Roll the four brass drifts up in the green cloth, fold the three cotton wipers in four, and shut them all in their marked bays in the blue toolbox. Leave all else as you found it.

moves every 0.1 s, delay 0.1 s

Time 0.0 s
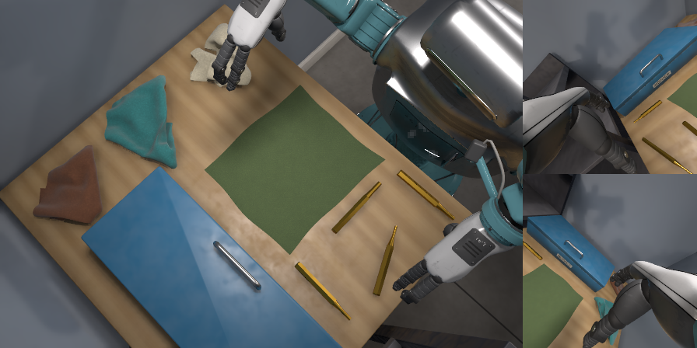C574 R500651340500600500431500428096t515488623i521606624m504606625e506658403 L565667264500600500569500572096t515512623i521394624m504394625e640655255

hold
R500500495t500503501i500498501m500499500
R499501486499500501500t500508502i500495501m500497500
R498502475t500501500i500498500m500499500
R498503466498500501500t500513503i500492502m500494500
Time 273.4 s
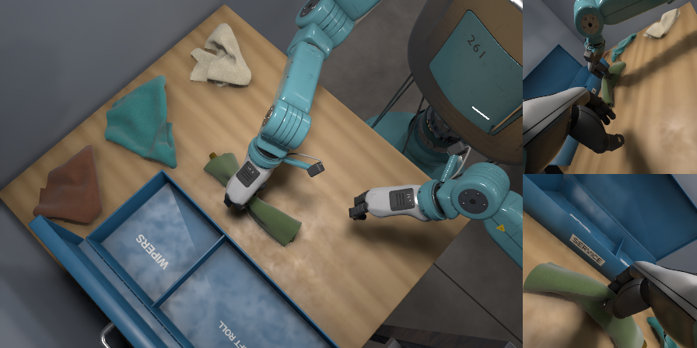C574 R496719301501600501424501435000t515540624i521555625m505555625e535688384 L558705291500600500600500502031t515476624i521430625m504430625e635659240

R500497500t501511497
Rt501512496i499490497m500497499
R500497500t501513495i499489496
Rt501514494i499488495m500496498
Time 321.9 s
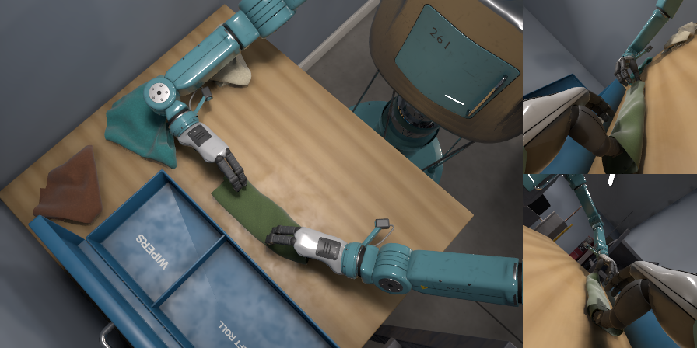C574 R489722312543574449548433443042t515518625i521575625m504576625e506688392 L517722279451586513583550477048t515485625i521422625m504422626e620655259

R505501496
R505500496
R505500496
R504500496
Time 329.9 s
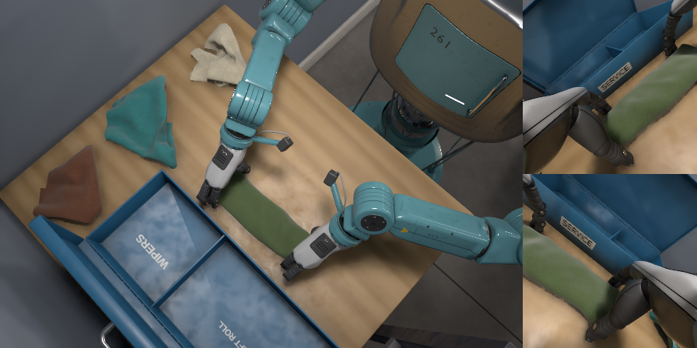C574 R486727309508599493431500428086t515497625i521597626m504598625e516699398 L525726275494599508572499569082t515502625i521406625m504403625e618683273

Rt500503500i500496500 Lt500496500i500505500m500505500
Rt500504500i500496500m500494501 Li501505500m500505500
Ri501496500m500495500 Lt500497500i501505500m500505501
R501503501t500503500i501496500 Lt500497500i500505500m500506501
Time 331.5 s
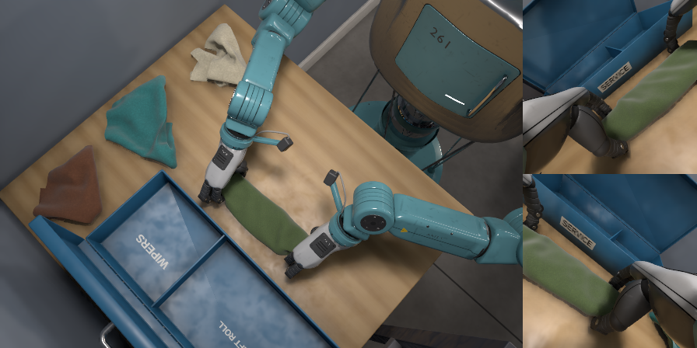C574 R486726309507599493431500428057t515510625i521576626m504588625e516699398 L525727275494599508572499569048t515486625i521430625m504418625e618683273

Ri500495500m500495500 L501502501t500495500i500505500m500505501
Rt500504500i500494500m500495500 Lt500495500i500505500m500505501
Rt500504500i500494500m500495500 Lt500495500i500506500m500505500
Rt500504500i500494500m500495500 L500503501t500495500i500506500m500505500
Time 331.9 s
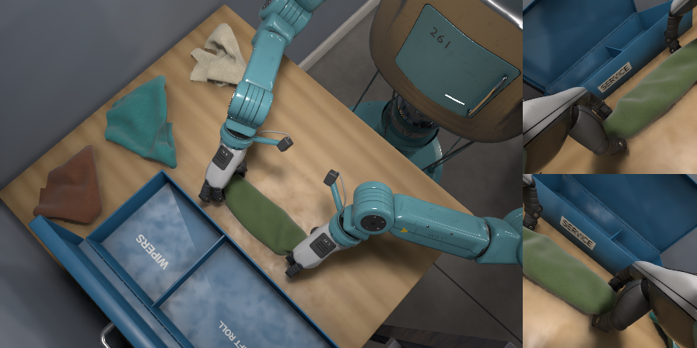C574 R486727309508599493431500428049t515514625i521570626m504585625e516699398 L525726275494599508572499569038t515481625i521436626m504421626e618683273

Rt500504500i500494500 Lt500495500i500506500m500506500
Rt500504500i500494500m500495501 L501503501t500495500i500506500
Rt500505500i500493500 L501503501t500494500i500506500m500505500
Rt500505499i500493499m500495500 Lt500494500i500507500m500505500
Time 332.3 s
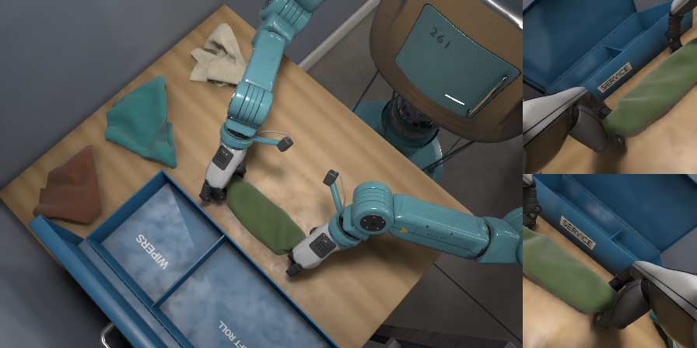C574 R486726309508599493431500428040t515518625i521564626m504582625e516699398 L525726275494599508572499569027t515476625i521442626m504426625e618683273

R501504501t500505500i500492500m500495500 Lt500494499i500507499m500505500
Rt500505500i500492499m500494500 Lt500494499i500508498m500505500
R501503501t500504500i500493499 Lt500493499i500508498m500505500
Rt500505500i500491499m500495500 Lm500505500
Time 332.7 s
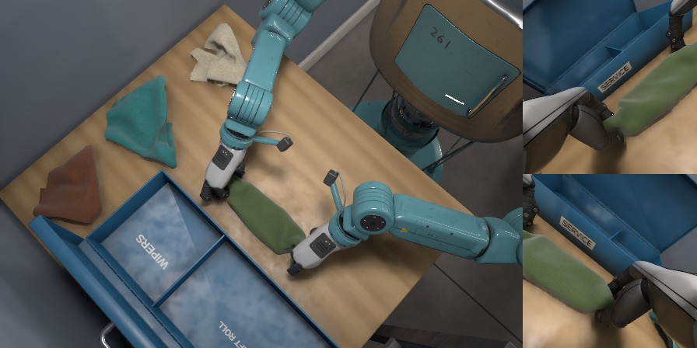C574 R486726309507599493431500428030t515523625i521557626m504578625e516699398 L525727275494599508572499569017t515472625i522447626m504432625e618683273

Rt500506500m500495500 Lm500505500
Ri500493499m500495500 Lt500495500m500504501
Rt500506500i499493498m500495500 L501503501t500494500i499503499m500504500
Rt500507499i499496499m500495500 Lm500504500
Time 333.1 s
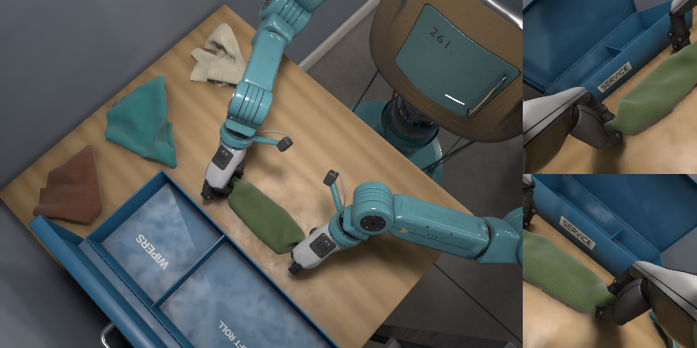C574 R486727309508599493431500428021t515527625i522552626m504573625e516699398 L525727275494599508572499569011t515469625i522450626m504437625e618683273

Rt500507499m500495500 Lt500492499m500505500
R501502500t500507499m500495500 Lt500497499i500502499m500505500
Rm500495500 Lm500505500
Rt500507499m500495500 Lm500505500
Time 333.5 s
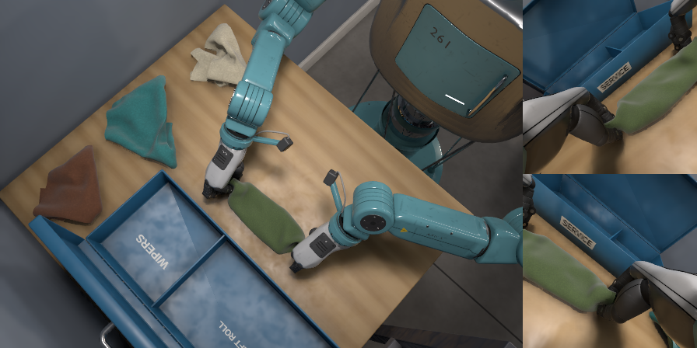C574 R486727309508599493431501428013t515531625i521550626m504568625e516699398 L525727275494599508572499569007t515468625i522450625m504441625e618683273

R500503500t500501499m500496500 Lm500505500
Rm500496500 Lm500505500
Rm500496500 Lm500505500
R501502501m500496501 Lm500505500
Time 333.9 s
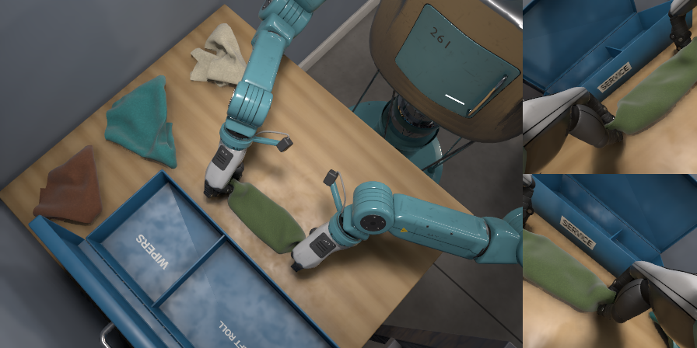C574 R486727309508599493431501428011t515530624i521550626m504563625e516699398 L525727275494599508572499569006t515469625i521452625m504446626e618683273

R501502501m500496501 Lm500506499
Rt501501500m500496500 Lm500506499
Rm500495500 Lt500493498i500502499m500502499
Rm500495500 Lt501486496i499506497m500503498
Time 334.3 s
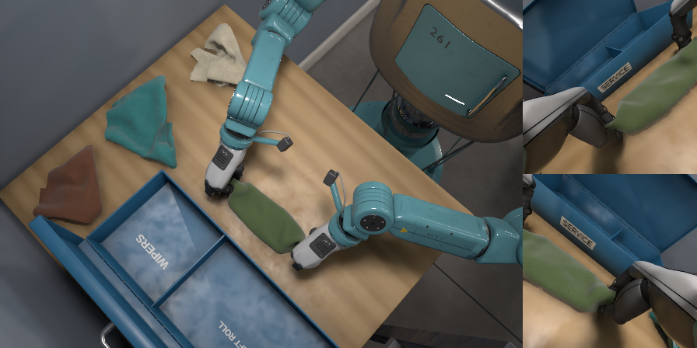C574 R486727309508599493431501428009t515530624i521550626m504558625e516699398 L525726275494599508572499569004t515470625i521453625m504449626e618683273

R500503500m500495500 L501503501t501479494i498510496m500505497
Rm500495500 Lt502476492i498512495m500506497
R501503501m500495500
hold
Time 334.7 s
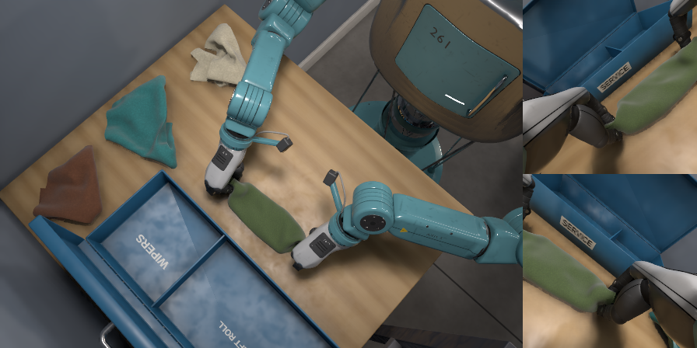C574 R486727309508599493431501428006t515530625i521550625m504552625e516699398 L525727275494599508572499569002t515468625i520453625m504450625e618683273

Rm500496501
Rt501507498i500495498m500500499 L500503500
Rt501515496i499490496m500498498
Rt502521494i499486494m500496497
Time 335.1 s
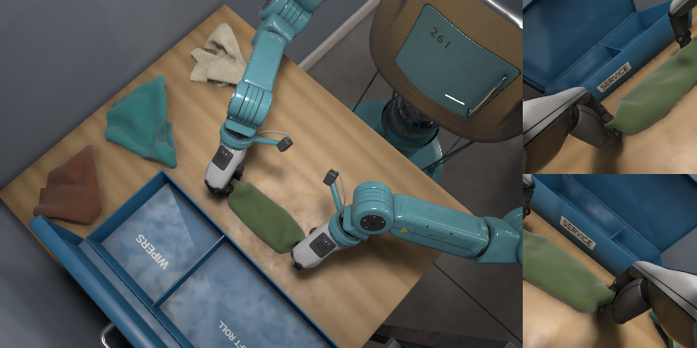C574 R486727309508599493431501428003t515530624i521549625m504548625e516699398 L525727275494599508572498569002t515468625i519453625m503450625e618683274

Rt502521494
R500503500
R500503500
hold
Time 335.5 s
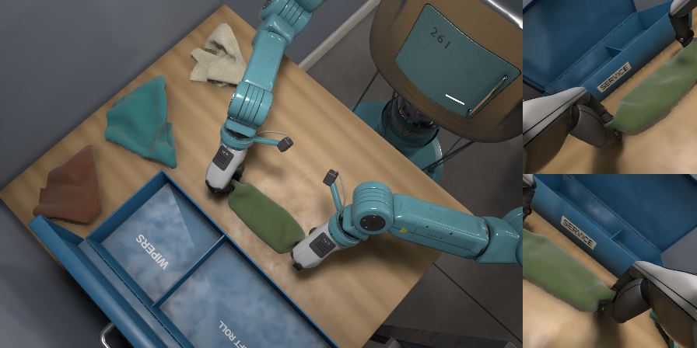C574 R487727309508599493431501428000t514532624i517547624m504548624e516699398 L525727275494599508572498569002t515468625i519453625m503450625e618683274

Rt503520493
hold
R500503500
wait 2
L500503501
hold
R501502499
hold
L499503501
R500503500
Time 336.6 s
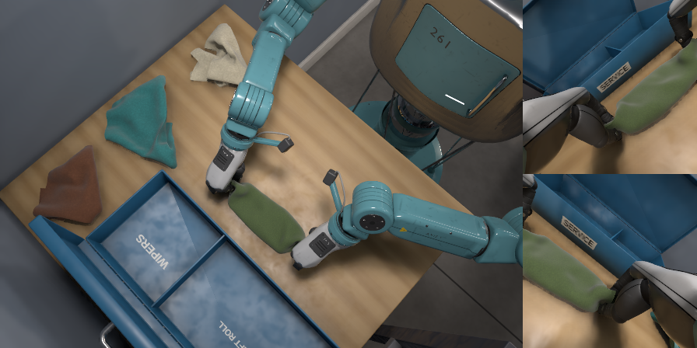C574 R487727309508599494431501428000t514532624i517547624m504548624e516699398 L525727275494599508572499569002t514468625i519453625m503450625e618683274

hold
R501503500
hold
R501503499
hold
L499503502
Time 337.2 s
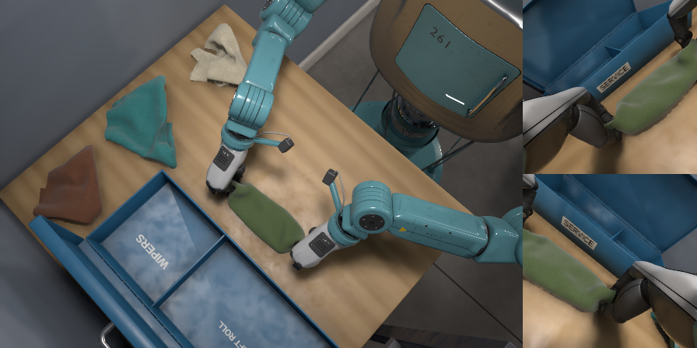C574 R487727308508599493431501428000t514532624i517547624m504548624e517699397 L525727275494599508572499569001t514468625i519453625m503450625e618683274

hold
R501502499
hold
R501503499
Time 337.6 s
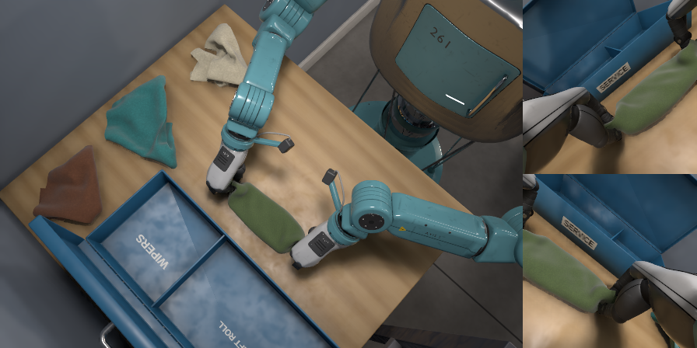C574 R487727308508599494431501428000t514532624i517547624m504548624e517699397 L525727275494599508572499569001t514468625i519452625m503450625e618683274

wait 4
R501502500t503524491i502485493m501495497 L499502501t503474491i500515493m501506497
Rt505533486i501479489m501492495 L499501501t505465485i499521489m501509495
R500501500t505534485i500478488m501491495 Lt505464484i498522488m501510495
R501500499 L500500501t505464483m501510494
R501499499 L500498501
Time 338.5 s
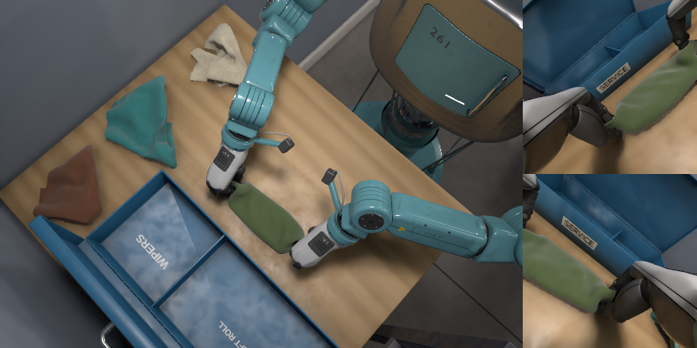C574 R487727308508599494431501428000t516533624i521547625m506548625e517699397 L525727276494599508572498569000t515467625i521452625m502452624e617683274

R501497499 L499497501t504463483m503509495
R501496499t503534485m498490494 L499496501t503469488i497519491m503507497
R501495499t502528489i497482491m498492496 L499495501t502477492i497514494m502504498
R501494499t501520493i498487494m497494497 L499494501t501480494i498512495m500504498
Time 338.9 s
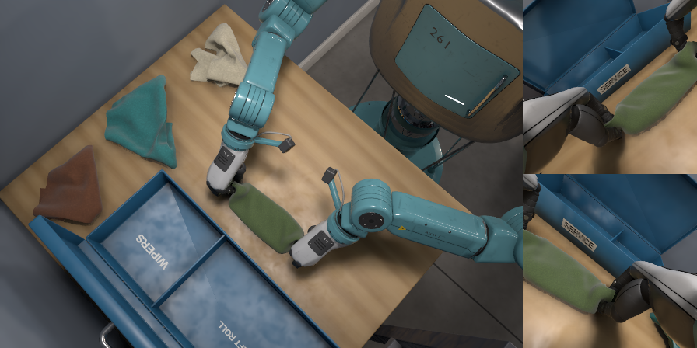C574 R488725308508599494431501428000t516534624i521548625m508549625e516699397 L524725276494599509572498569000t516466625i522452625m505451625e617682274

R501493499t501517495i498489495m497495498 L499493501
R501492499 L499492501
R500492500 L499492501m501505498
R500491500 L500491500
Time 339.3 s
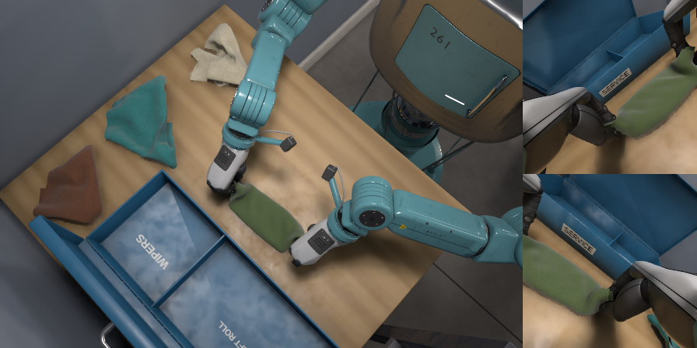C574 R488722308508599494431501428000t513536624i519550625m505544623e516698396 L524722276494599508572498569000t513465625i523452625m504452624e616681273

R500490500 L500490500t504478492i496513494m501505498
R500489500t503517494i501485494m500498499 L500490500t505475490i496515493m500506497
R500490500t504520493i500483493m500497499 L500490500t505472488i495517492m500507496
R500490500t505523491i501481491m500496498 L500490500t506470486i494518491m501508495
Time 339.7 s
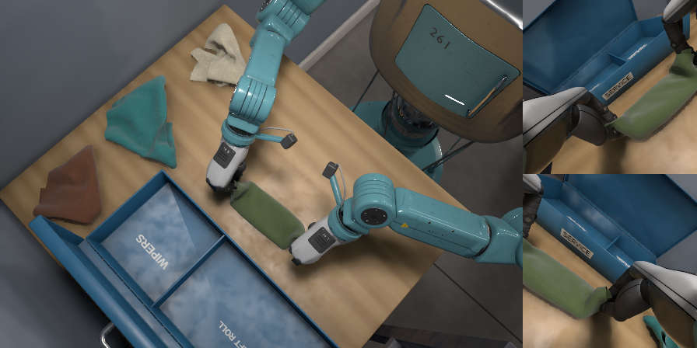C574 R488718308508599494431501428000t513535624i517550625m504544623e515697395 L524718276494599509572498569000t512463624i523452625m504452624e616680273

R500491500t505527489i501479490 L500491500t507467485i495521489m501509495
Rt505530487i498478489m501495497 Lt507466484i496523488
R500497500t505532485i496476487m501494497 Lm500510494
L501499500
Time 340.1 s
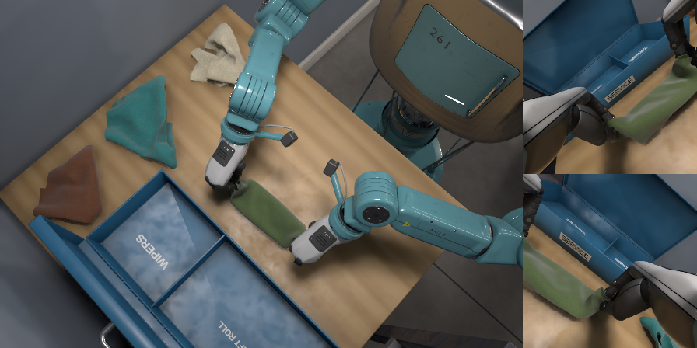C574 R488716308508599494431501428000t514538624i522550626m504542622e514696394 L524716276494599508572498569000t511463624i522452625m503452624e615679272

hold
Rt505531484m501494496 Lt508466483m499511494
hold
hold
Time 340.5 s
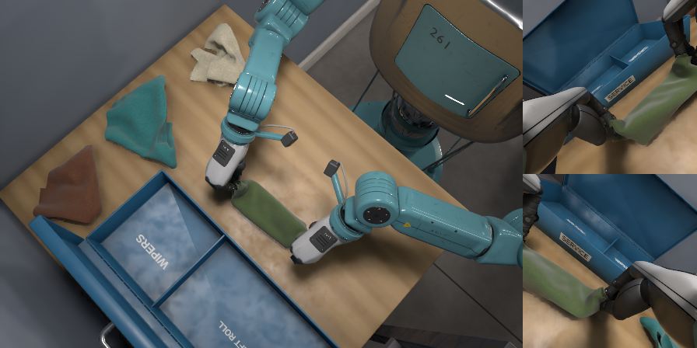C574 R488716307508599494431501428000t514538624i522550626m504542622e514696394 L524716276494599509572498569000t510462624i522452625m507451625e616679272

R500499501t505531485
hold
hold
hold
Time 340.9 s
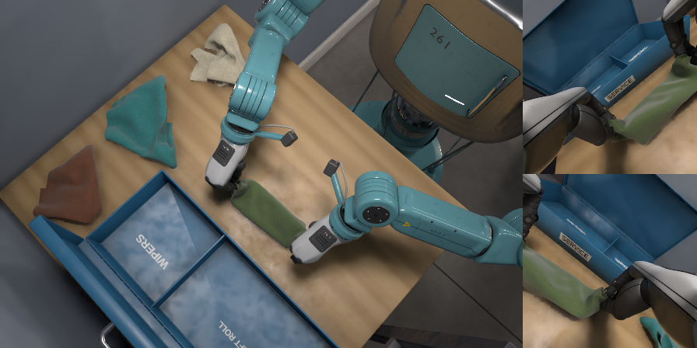C574 R488716308508599494431501428000t514539624i522550626m504542622e514696394 L524716276494599508572498569000t510462624i522452625m507451625e616679272

hold
hold
hold
hold
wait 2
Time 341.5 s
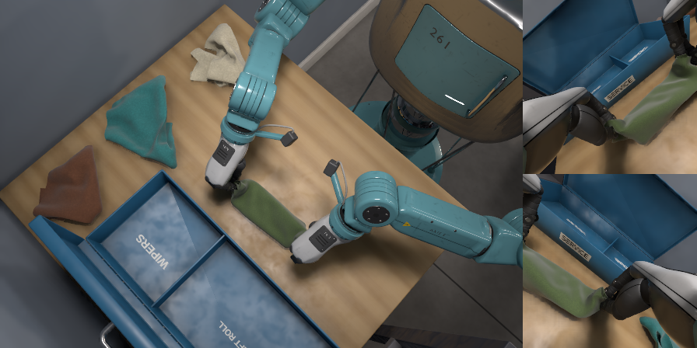C574 R488716308508599494431501428000t514539624i522550626m504542622e514696394 L524716276494599508572498569000t510462624i522452625m507451625e616679272

hold
hold
hold
hold
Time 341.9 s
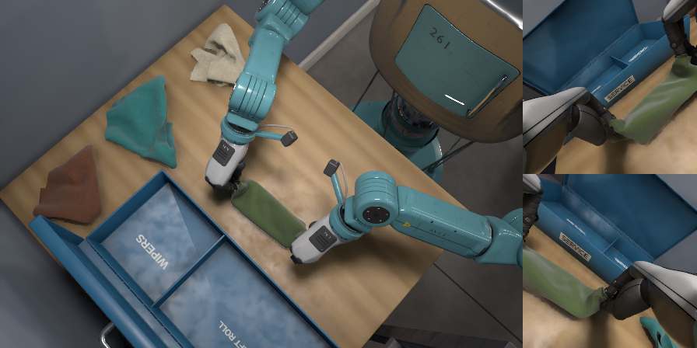C574 R488716308508599494431501428000t514539624i522550626m504542622e514696394 L524716276494599508572498569000t510462624i522452625m507451625e616679272

hold
hold
hold
hold
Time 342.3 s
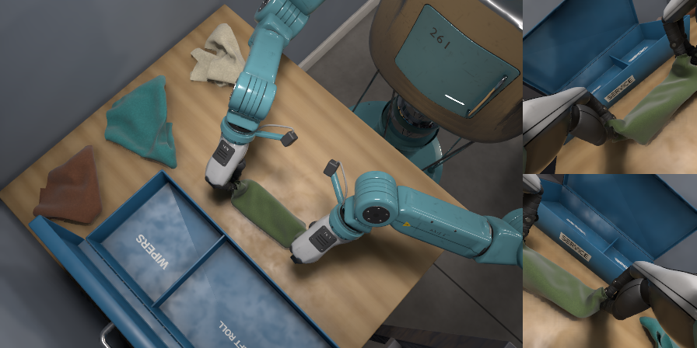C574 R488716308508599494431501428000t514539624i522550626m504542622e514696394 L524716276494599508572498569000t510462624i522452625m507451625e616679272

hold
hold
hold
hold
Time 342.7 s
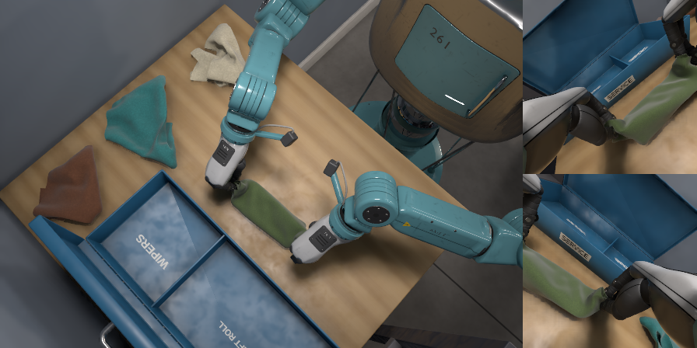C574 R488716308508599494431501428000t514539624i522550626m504542622e514696394 L524716276494599508572498569000t510462624i522452625m507451625e616679272

hold
hold
hold
hold
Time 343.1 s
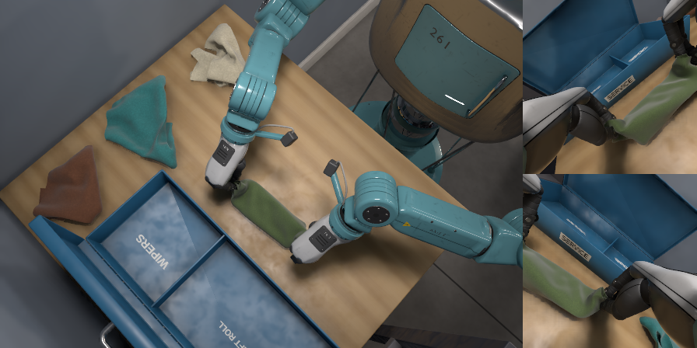C574 R488716308508599494431501428000t514539624i522550626m504542622e514696394 L524716276494599508572498569000t510462624i522452625m507451625e616679272

hold
hold
hold
hold
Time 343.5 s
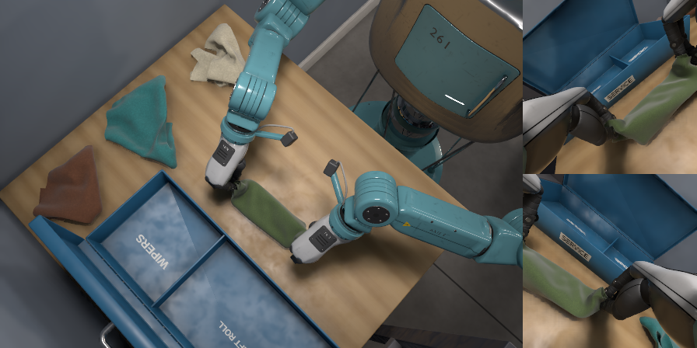C574 R488716308508599494431501428000t514539624i522550626m504542622e514696394 L524716276494599508572498569000t510462624i522452625m507451625e616679272

hold
hold
hold
hold
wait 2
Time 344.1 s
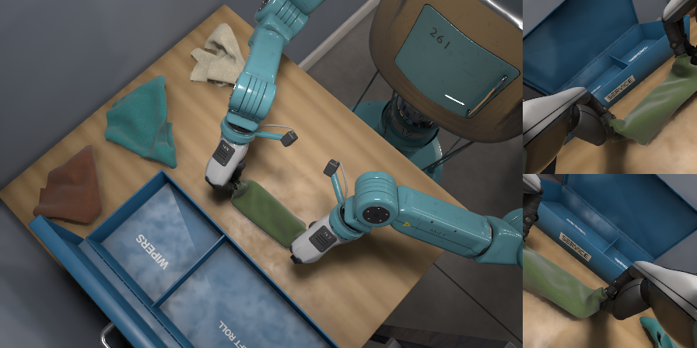C574 R488716308508599494431501428000t514539624i522550626m504542622e514696394 L524716276494599508572498569000t510462624i522452625m507451625e616679272

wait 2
R500497500 L500497500
R500494500 L500494500
R500491500 L500491500
R500490501 L501490500t509467484
R500488501 L501488500
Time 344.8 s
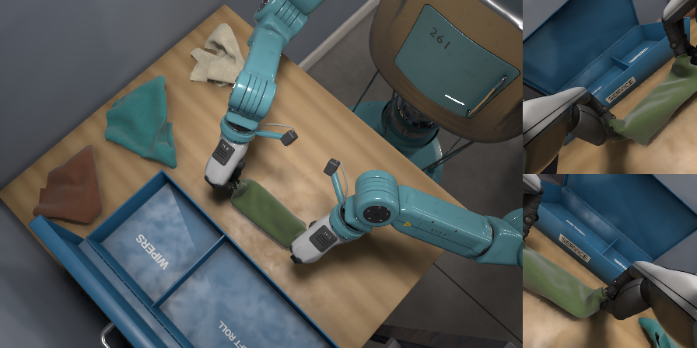C574 R488714308508599494431501428000t514539624i522550626m504542622e513695394 L524714276494599508572498569000t510462624i522452625m507451625e615678272

R500485500 L500485500
R500483500 L500483500
R500482500 L500481500
R500480501 L501481500
